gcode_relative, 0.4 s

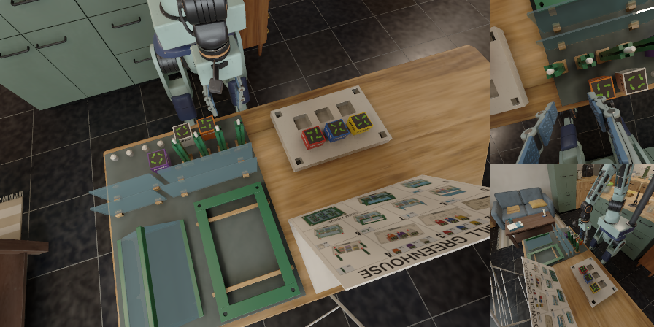R 357 24 145, 1 0 -100, 0 -100 0, 59. Base. Camera 749 -22 673, -37 7 -93, 30 95 -4

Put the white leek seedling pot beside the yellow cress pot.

G91 G1 X-10.3 Y-91.7 Z-3.5
